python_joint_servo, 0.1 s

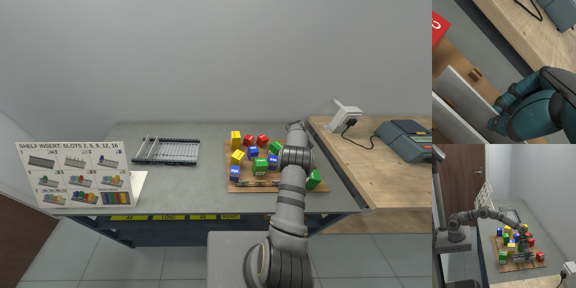R joints 15 60 -16 55 -25 53 81, 568 -319 49, 0 0 -100, 1 -100 0, 0, tips 13 34 104, 19 45 105, 8 44 106. Torso joints 559. Base. Head 0 46. Camera 21 158 682, 70 0 -72, 0 -100 0
arm.servo_j([0.268, 1.051, -0.281, 0.964, -0.437, 0.927, 1.408])
arm.gripper.move(0.000)
arm.move_thumb(0.013, 0.034, 0.104)
arm.move_index(0.019, 0.045, 0.105)
arm.move_middle(0.008, 0.044, 0.106)
torso.move(0.559)
base.move(0.000, 0.000, 0.000)
head.move(0.000, 0.801)

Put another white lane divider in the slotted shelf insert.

arm.servo_j([0.266, 0.979, -0.277, 0.975, -0.432, 0.972, 1.364])
arm.move_thumb(0.015, 0.052, 0.097)
arm.move_index(0.018, 0.038, 0.102)
arm.move_middle(0.005, 0.035, 0.101)
